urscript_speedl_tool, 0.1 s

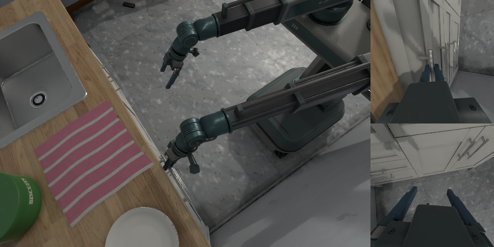R -157 758 475, -47 87 -15, -30 0 95, 80. L -134 754 92, -44 85 -29, 71 53 47, 12. Camera 1546, -9 94 32, 100 9 0

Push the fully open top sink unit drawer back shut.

speedl(in_tool([-0.001, -0.001, 0.003, 0.00, 0.00, 0.00]), a=5) # right
rq_move(0) # right
speedl(in_tool([0.005, -0.036, 0.025, 0.00, 0.00, 0.00]), a=5) # left
rq_move(154) # left
